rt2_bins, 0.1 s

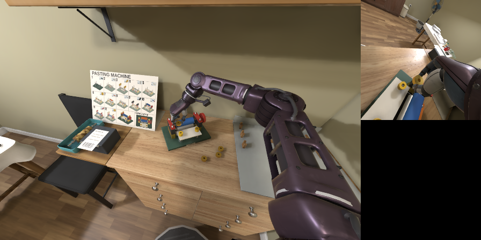R 527 -69 140, 0 1 -100, -21 98 1, 11, tips 12 23 104, 13 55 105, 5 37 53, -9 36 47, -18 35 43. Base. Camera 134 -16 525, 72 -12 -68, -16 -99 0

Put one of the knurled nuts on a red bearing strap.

0 132 134 126 128 128 138 255 128 128 128 128 128 128 128 128 128 128 128 128 128 128 128 128 128 128
